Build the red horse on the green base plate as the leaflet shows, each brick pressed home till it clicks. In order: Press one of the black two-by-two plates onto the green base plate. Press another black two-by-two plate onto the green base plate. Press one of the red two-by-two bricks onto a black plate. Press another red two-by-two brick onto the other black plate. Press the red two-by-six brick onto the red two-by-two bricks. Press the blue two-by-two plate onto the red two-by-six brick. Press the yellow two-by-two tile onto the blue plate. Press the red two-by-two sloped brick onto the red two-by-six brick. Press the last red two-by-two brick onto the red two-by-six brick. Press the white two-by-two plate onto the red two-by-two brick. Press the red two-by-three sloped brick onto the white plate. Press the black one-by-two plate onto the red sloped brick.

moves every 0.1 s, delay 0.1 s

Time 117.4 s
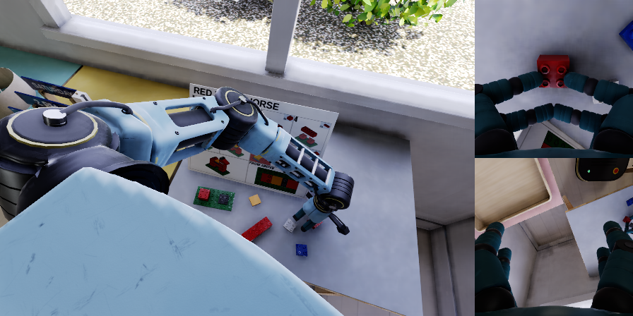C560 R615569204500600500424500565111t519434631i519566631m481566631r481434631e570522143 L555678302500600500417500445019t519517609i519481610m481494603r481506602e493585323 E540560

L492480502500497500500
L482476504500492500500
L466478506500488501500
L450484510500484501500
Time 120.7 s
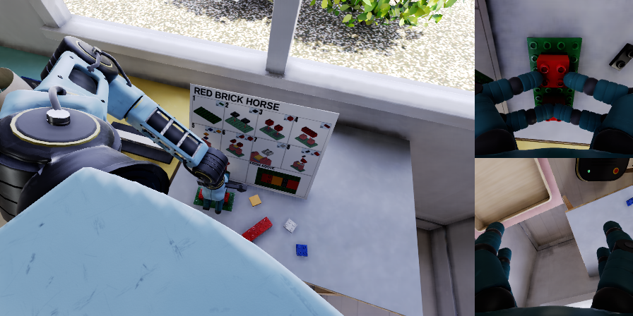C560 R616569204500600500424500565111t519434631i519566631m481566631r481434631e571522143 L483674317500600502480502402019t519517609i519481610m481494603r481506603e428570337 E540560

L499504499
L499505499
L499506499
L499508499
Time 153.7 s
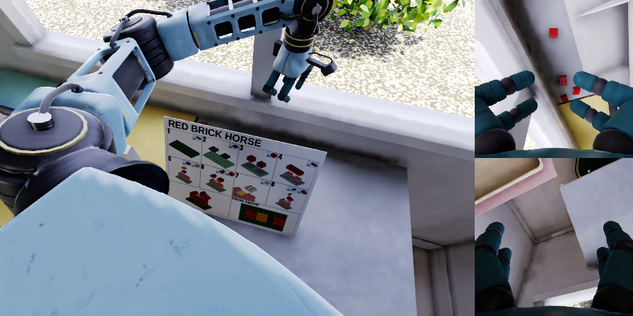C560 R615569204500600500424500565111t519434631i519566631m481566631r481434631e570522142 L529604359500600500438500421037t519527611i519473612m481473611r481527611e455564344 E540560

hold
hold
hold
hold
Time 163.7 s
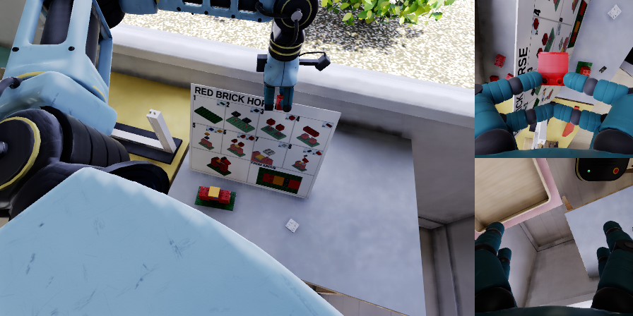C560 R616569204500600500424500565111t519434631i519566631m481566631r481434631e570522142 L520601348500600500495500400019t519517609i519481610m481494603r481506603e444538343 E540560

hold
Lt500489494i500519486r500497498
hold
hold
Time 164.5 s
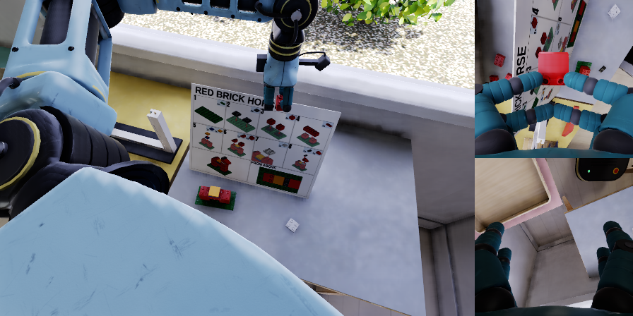C560 R616569204500600500424500565111t519434631i519566631m481566631r481434631e570522143 L520600348500600500495500400019t519517610i519482610m481494603r481506603e444538344 E540560

L493508495500487500500i500516488m500502499
L486517491500474500500
L480524487500464500500
L477526486500460500500
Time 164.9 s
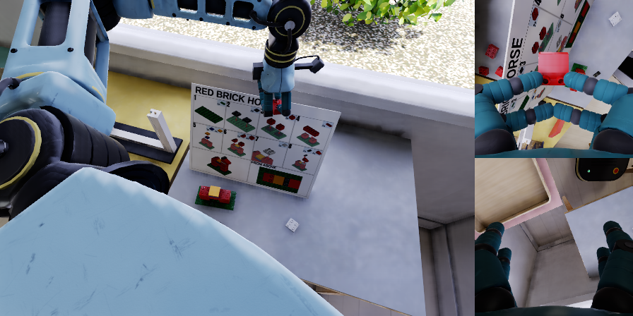C560 R616569204500600500424500565111t519434631i519566631m481566631r481434631e570522143 L517604346500600500514500401019t519517610i519482610m481494604r481506604e442539344 E540560

L477526485500459500500
L478526485500458500500
L478526484500458500500e482508495
L478527484500458500500e483508495
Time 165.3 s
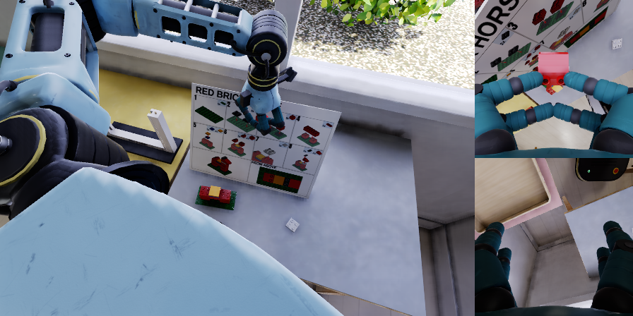C560 R616569204500600500424500565111t519434631i519566631m481566631r481434631e571522143 L510614341500600500561500420019t519517610i519482610m481494604r481506604e436543343 E540560

L478526484500458500500e485508495
L478526484500458500500
L478526484499458500500
L478526484500459500500
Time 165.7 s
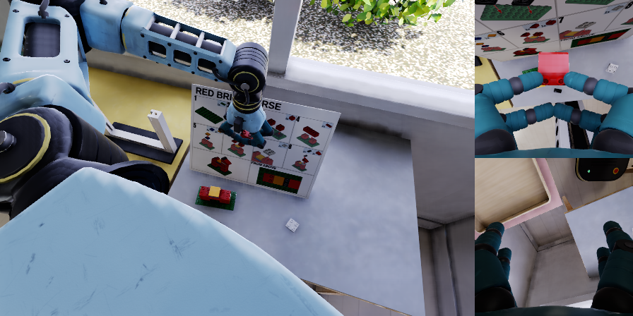C560 R616570204500600500424500565111t519434631i519566631m481566631r481434631e571522143 L502624336500600500592500461019t519517610i519482610m481494604r481506604e430547341 E540560

L477526484500459500500
L477525484500458500500
L478525483500458500500
L478525483500458500500
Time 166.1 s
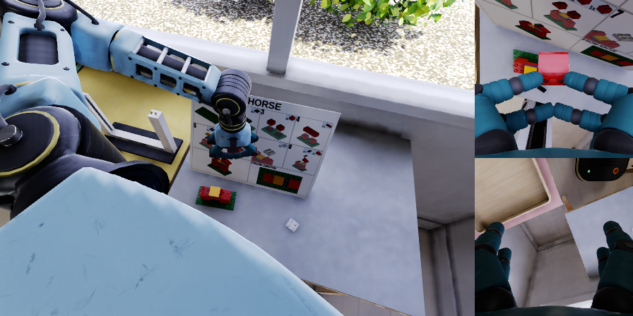C560 R616569204500600500424500565111t519434631i519566631m481566631r481434631e571522143 L495633331500600500599500511019t519517610i519482610m481494604r481506604e424551338 E540560

L478526483500458500500
L478526484500458500500
L479526484500458500500
L479526484500458500500
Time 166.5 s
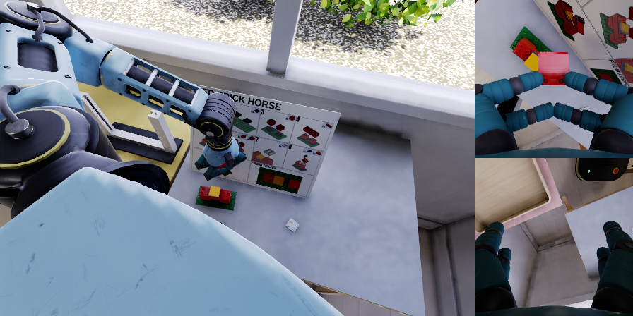C560 R616569204500600500424500565111t519434631i519566631m481566631r481434631e571522143 L487643325500600500581500558019t519517610i519482610m481494604r481506604e420554336 E540560

L479527484500459500500
L480527486500459500500
L484527489500462500500
L489526493500466500500
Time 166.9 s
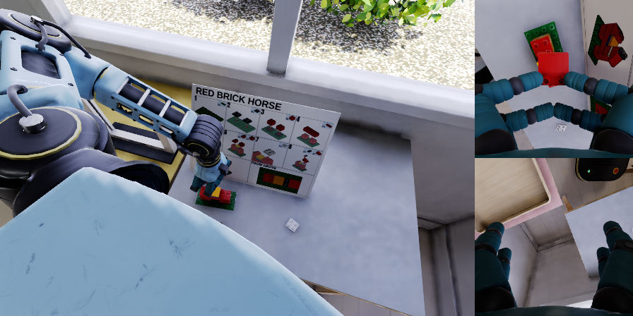C560 R616569204500600500424500565111t519434631i519566631m481566631r481434631e571522143 L481652320500600500543500590019t519517610i519482610m481494604r481506604e417557333 E540560

L494518496500477500500
L498509498
hold
hold
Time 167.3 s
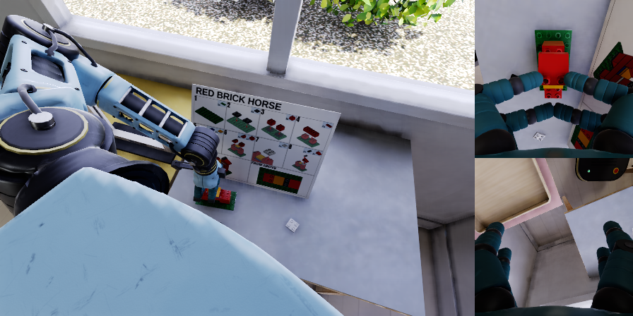C560 R616569204500600500424500565111t519434631i519566631m481566631r481434631e571522143 L479658319500600500518500598019t519517610i519482610m481494604r481506604e418559334 E540560

hold
L498504499500500499500
L497508499500500498500
L497511499
L498510500
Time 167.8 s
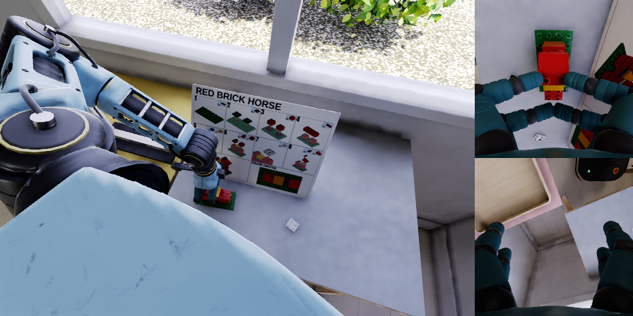C560 R616569204500600500424500565111t519434631i519566631m481566631r481434631e571522143 L478660319501600500518500598019t519517610i519482610m481494604r481506604e418560334 E540560

L500508500
L500507500
L501505499
L501504500
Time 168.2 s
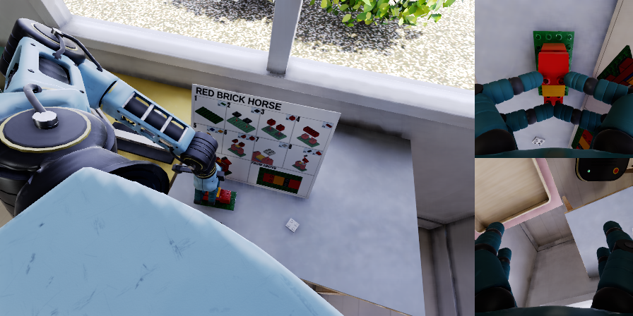C560 R616569204500600500424500565111t519434631i519566631m481566631r481434631e571522143 L478663319501600500518500598019t519517610i519482610m481494604r481506604e419561334 E540560

L500503500
L500503500
L499503499
L499503499
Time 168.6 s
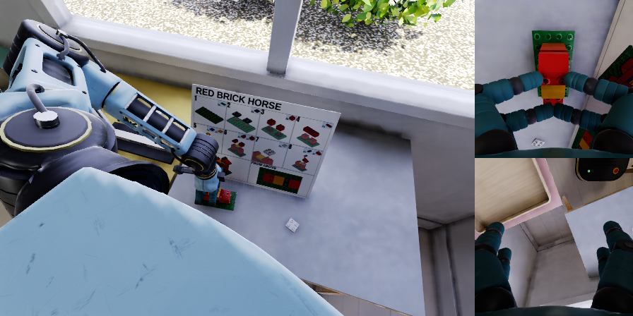C560 R616569204500600500424500565111t519434631i519566631m481566631r481434631e571522143 L479664319501600500518500598019t519517610i519482610m481494604r481506604e420562335 E540560

L499503499
L500503500
L500504500
L500506500
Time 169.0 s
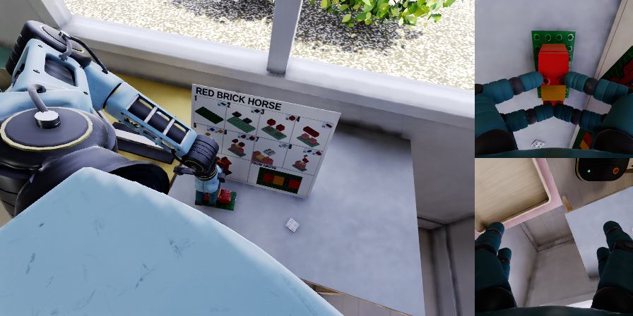C560 R616569204500600500424500565111t519434631i519566631m481566631r481434631e571522143 L479665319501600500518500598019t519517610i519482610m481494604r481506604e421562335 E540560

L499509500
L499510500
L499511500t500489493m500503498r500497498
L499512500t500488492i500518488m500505496r500496496e507504504
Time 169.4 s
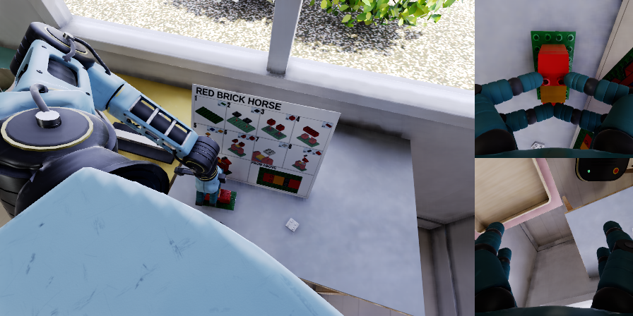C560 R616570204500600500424500565111t519434631i519566631m481566631r481434631e571522143 L479667319501600500518499598019t519517609i519481609m481494604r481506604e422563336 E540560

L499512500t500487492i500519488r500495496
Li500519488m500506495r500495495
Lr500495496
Lm500505496
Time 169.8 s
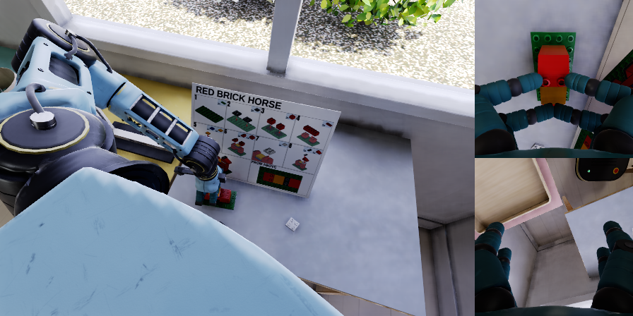C560 R616569205500600500424500565111t519434631i519566631m481566631r481434631e571522144 L479666320500600501518499598020t519518608i519481607m481494603r481506603e423562337 E540560

hold
L500509500t500490495i500515492m500504497r500496497
L500503500t500496499i500505498m500501499r500499499
L500497500t500501500i500499500m500499500r500501500
L500495500t500503500i500497500m500497500r500503500
L499492500t500505500i500495501m500495500r500505500
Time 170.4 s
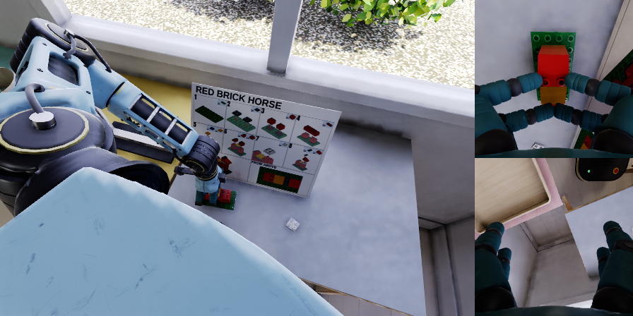C560 R616568204500600500424500565111t519434631i519566631m481566631r481434631e571522143 L479666319501600500518500598020t519518608i519481607m481493604r481507604e422562336 E540560

L499484502t500509504i500492505m500484506r500516506
L498473505t500506503i500495503m500483506r500516506
L498460514i500496502m500486506r500514506
L498451523500498500500t500501501m500492503r500508503
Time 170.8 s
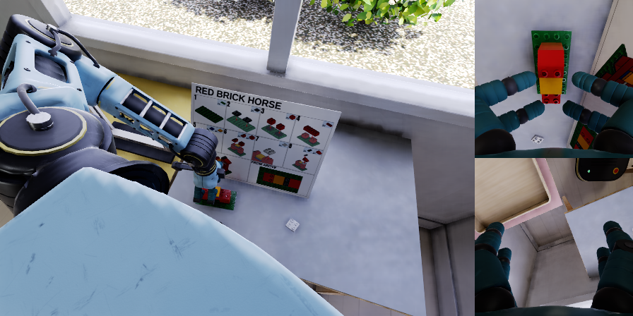C560 R616568204500600500424500565111t519434631i519566631m481566631r481434631e571522143 L478659320501600500518500598035t519526611i519475611m481479609r481520608e419559334 E540560

L497449528500487500500i500499501m500496502r500505502
L497451529500474500500
L497455528499464500500
L497457528499459500500m500499500
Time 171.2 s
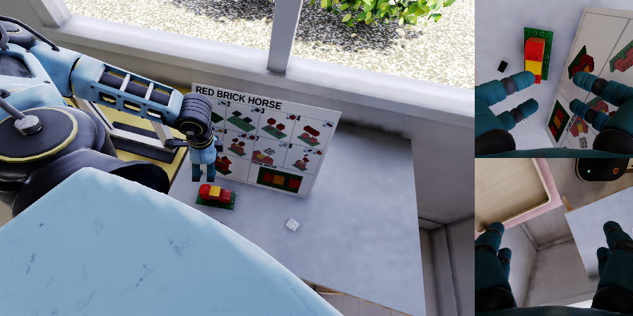C560 R616568204500600500424500565111t519434631i519566631m481566631r481434631e571522143 L478641330502600500499500600037t519526611i519473611m481474611r481526611e409553327 E540560

L496459530499457500500
L495460532500457501500m500499500
L495462534500457501500
L494464536500457501500
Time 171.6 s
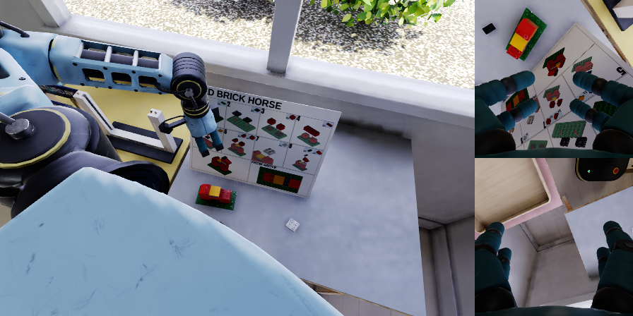C560 R616569204500600500424500565111t519434631i519566631m481566631r481434631e571522143 L477627340502600501450500587037t519526611i519473611m481473611r481527611e405551323 E540560

L494466538499457500500
L494468540499457500500
L494471541499457501500
L494474543500459501500
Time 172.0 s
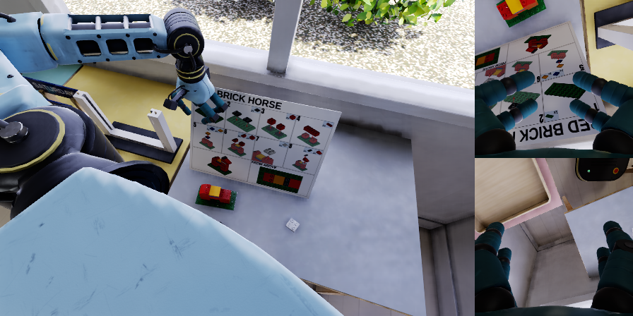C560 R616569204500600500424500565111t519434631i519566631m481566631r481434631e571522143 L475615354501600500413501550037t519526611i519473611m481473611r481527611e405550323 E540560

L493475547500470501500
L493475550501483500500
L494478548
L495482541
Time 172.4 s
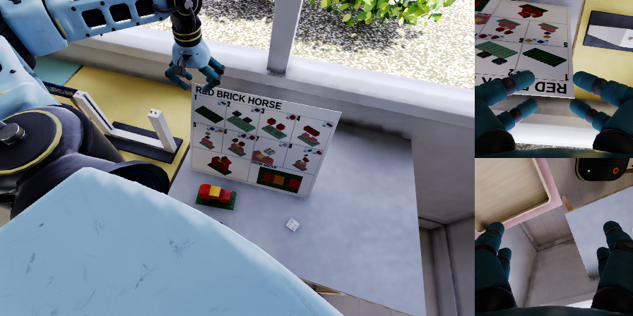C560 R616569204500600500424500565111t519434631i519566631m481566631r481434631e571522143 L472606371501600499402501518037t519526611i519473611m481473611r481527611e409549327 E540560

L496489526
hold
hold
hold
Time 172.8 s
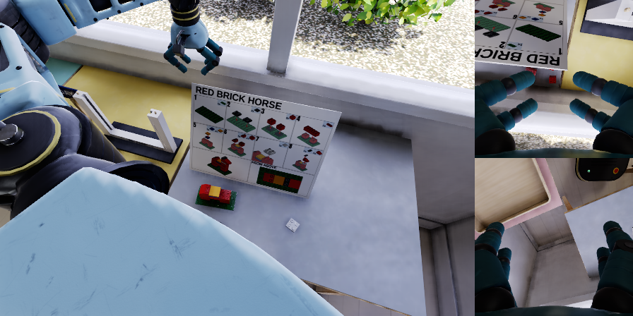C560 R616568204500600500424500565111t519434631i519566631m481566631r481434631e571522143 L471603380501600500401501517037t519526611i519473611m481473611r481527611e412548330 E540560

hold
hold
hold
L500500499
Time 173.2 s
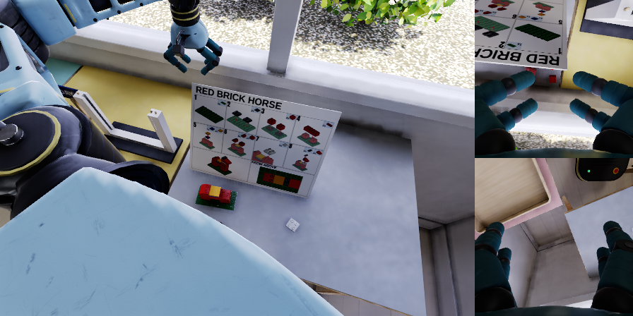C560 R616569204500600500424500565111t519434631i519566631m481566631r481434631e571522143 L471603380500600500402500517037t519526611i519473611m481473611r481527611e413548330 E540560

hold
hold
B503501500
B513505500
B527511500
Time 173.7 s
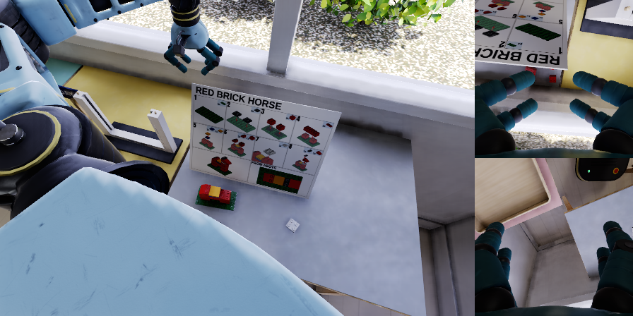C560 R616569205500600500424500565111t519434631i519566631m481566631r481434631e571522143 L472603380501600501402500518037t519526611i519473611m481473611r481527611e413548331 E540560

B539515500
B546518499
B547518499
B543517499
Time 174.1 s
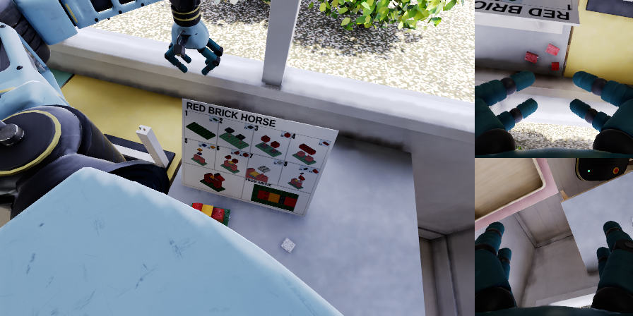C560 R616569205500600500424500565111t519434631i519566631m481566631r481434631e571522140 L472603380500600500402500518037t519526611i519473611m481473611r481527611e412548328 E540560

B533513500
B520508500
hold
hold
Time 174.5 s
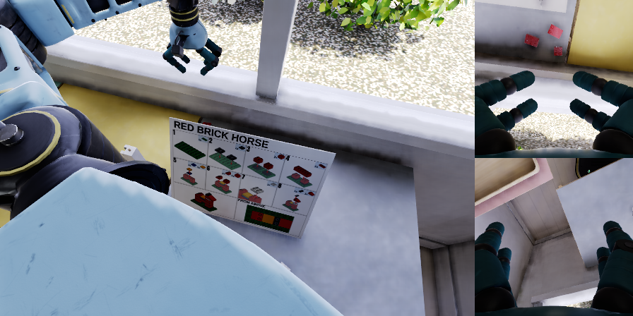C560 R615568203500600500424500565111t519434631i519566631m481566631r481434631e569522140 L471603378500600500402500518037t519526611i519473611m481473611r481527611e411548327 E540560

hold
hold
hold
hold
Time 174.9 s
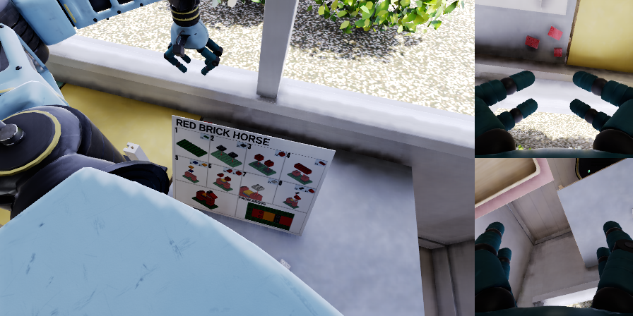C560 R616569204500600500424500565111t519434631i519566631m481566631r481434631e571522144 L472603380500600501402500518037t519526611i519473611m481473611r481527611e413548331 E540560

hold
hold
hold
hold
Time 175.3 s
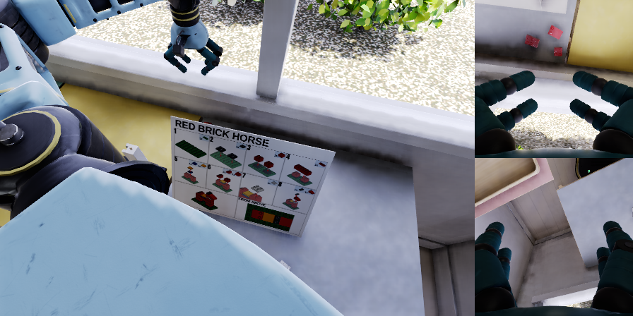C560 R616568204500600500424500565111t519434631i519566631m481566631r481434631e571522143 L471603380500600500402500518037t519526611i519473611m481473611r481527611e412548330 E540560

hold
hold
L498516501
L497532501
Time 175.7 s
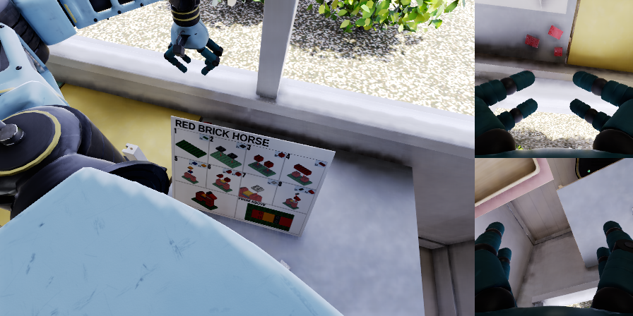C560 R616569204500600500424500565111t519434631i519566631m481566631r481434631e571522143 L472603380500600500402500518037t519526611i519473611m481473611r481527611e412548330 E540560

L495548502
L495557503500500500500
L494562503
L495564503
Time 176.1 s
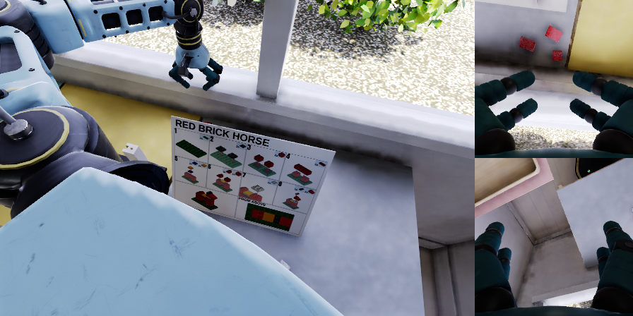C560 R616569204500600500424500565111t519434631i519566631m481566631r481434631e571522143 L470620381500600500402500518037t519526611i519473611m481473611r481527611e414550331 E540560

L495563504
L496563505
L496563506
L497562507
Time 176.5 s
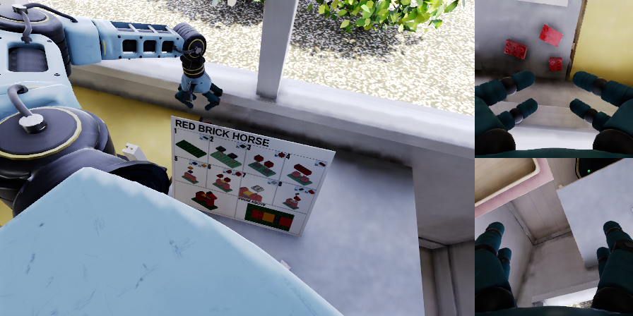C560 R616569204500600500424500565111t519434631i519566631m481566631r481434631e571522143 L469643383500600499402500518037t519526611i519473611m481473611r481527611e418555334 E540560

L498558508e527519512
L499552507
L499542506
L499533503
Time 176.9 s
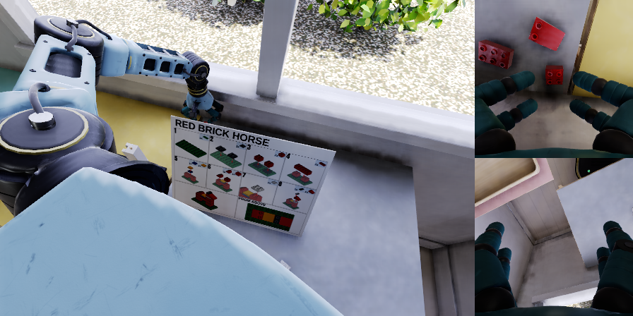C560 R616568204500600500424500565111t519434631i519566631m481566631r481434631e571522143 L468663386500600499402500518037t519526611i519473611m481473611r481527611e428561338 E540560

L499520501
hold
hold
hold
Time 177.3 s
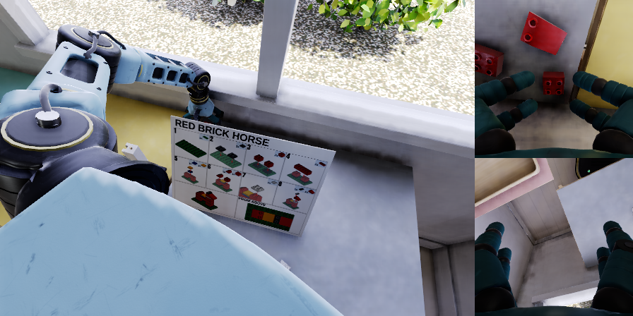C560 R616568204500600500424500565111t519434631i519566631m481566631r481434631e571522143 L468670386500600500402500518037t519526611i519473611m481473611r481527611e432566339 E540560

L500506499
L500513499500500501500
L500517498
L499517498
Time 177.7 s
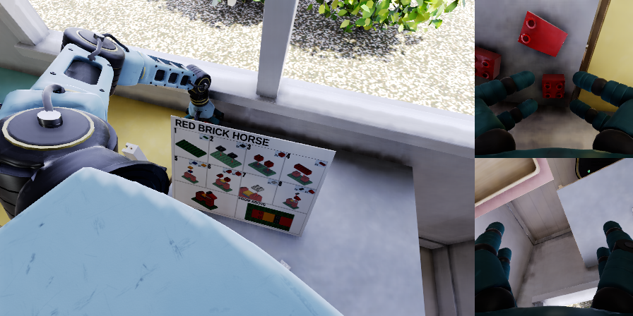C560 R616568204500600500424500565111t519434631i519566631m481566631r481434631e571522143 L468672386500600500402500518037t519526611i519473611m481473611r481527611e433567340 E540560

L499514499
L499511499501500500500
L500507499
L500503499
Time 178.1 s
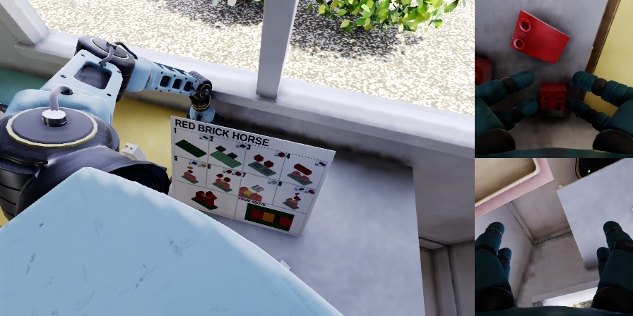C560 R616568204500600500424500565111t519434631i519566631m481566631r481434631e571522143 L468677386499600500402499518037t519526611i519473611m481473611r481527611e436570339 E540560

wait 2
Lt500497498i500503498m500504498r500496498
Lt500491498i500509498m500510498r500490498
Lt500491498i500509498m500510498r500490498
Lt500494499i500509499m500506499r500494499
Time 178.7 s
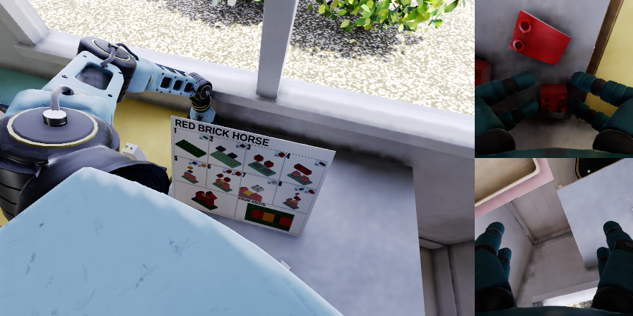C560 R616568204500600500424500565111t519434631i519566631m481566631r481434631e571522143 L468678386499600500402499518031t519523610i519476610m481476610r481523610e437571339 E540560

Lt500495500m500505500r500495500
Lt500495500i500505500m500499500r500499500
Lt500498498i500503497m500505497r500495497
Lt500496496i500508494m500511493r500489493
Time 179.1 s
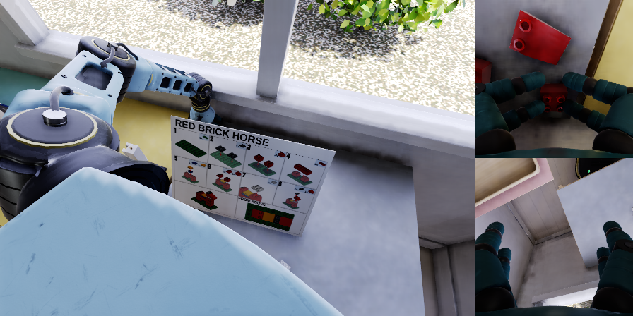C560 R616568204500600500424500565111t519434631i519566631m481566631r481434631e571522143 L468678386499600501402499518014t519515609i519484609m481482610r481518610e437571339 E540560

Lt500493493i500513489m500516488r500484488
Lt500492494i500512490m500518487r500482487
Lt500495496i500507494r500482486
Lt500498497i500501500m500517487r500483487
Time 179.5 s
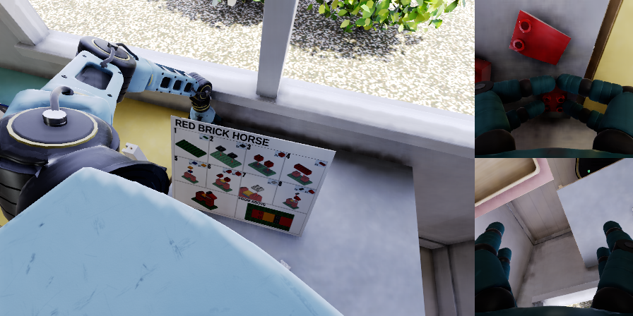C560 R616568204500600500424500565111t519434631i519566631m481566631r481434631e571522143 L468678386499600500402499518000t519509605i519495601m481482609r481518609e437571339 E540560

Lt500505505i500491508m500505500r500495500
Lm500506500r500494500
Lt500504504i500492508m500507500r500493500
L499500500i500496504m500508498r500492498
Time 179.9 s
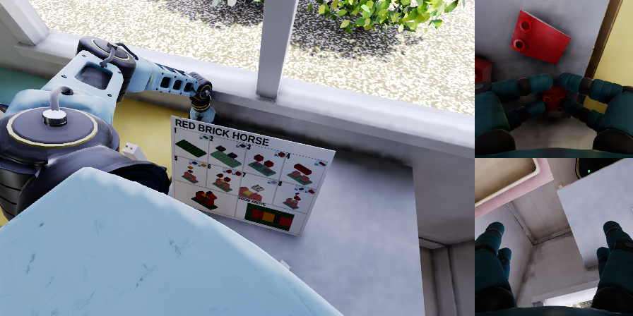C560 R616568204500600500424500565111t519434631i519566631m481566631r481434631e571522143 L468678386499600501402499518006t519512609i519490606m481482611r481518611e437571340 E540560

L499498500m500509497r500491497
L499493499m500510497r500490496
L500484499m500511495r500489495
L501471496m500511494r500489494
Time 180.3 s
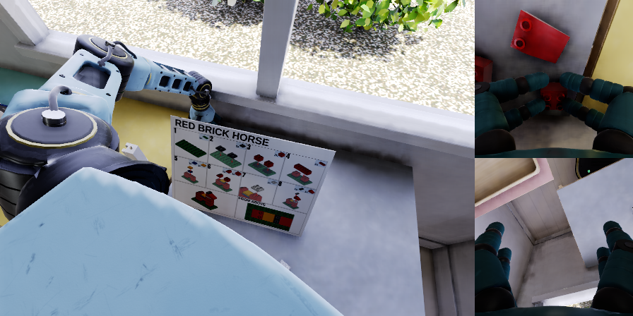C560 R616568204500600500424500565111t519434631i519566631m481566631r481434631e571522143 L468676386499600501402499518009t519513609i519487609m481482613r481518613e436570339 E540560

L501460493m500512492r500488492
L502451491r500487492
L502446490m500513491r500487491
L502443489m500514490r500486490
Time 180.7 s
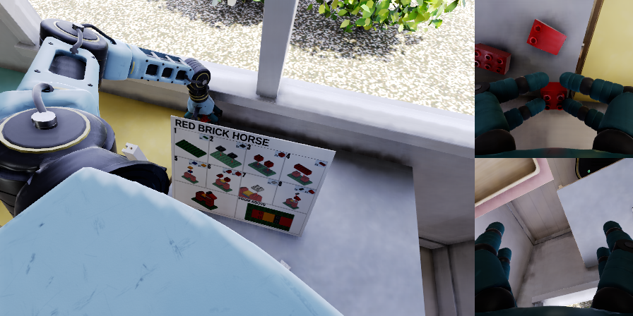C560 R616568204500600500424500565111t519434631i519566631m481566631r481434631e571522143 L469662384499600501402499518009t519513609i519487609m481483613r481518613e428563339 E540560

L502442488m500514489r500485489
L502442487m500515488r500485488
L502442486m500516487r500484487
L502443484m500516486r500484486
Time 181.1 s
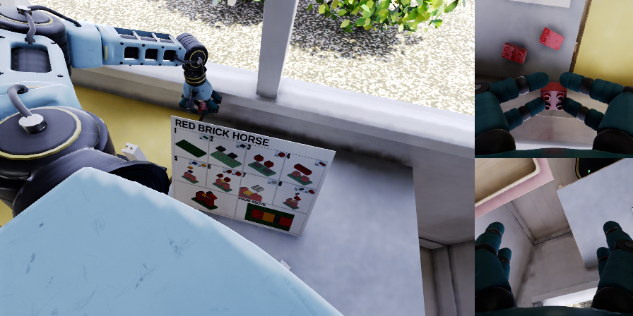C560 R616568204500600500424500565111t519434631i519566631m481566631r481434631e571522143 L470642380499600501402499518009t519513609i519487609m481482612r481517612e419555334 E540560

L502443483499502500500m500517486r500483486
L502443481499507500500m500518485r500483485
L502444481499513500500m500518484r500482485
L502446480498516501500m500519483r500482484
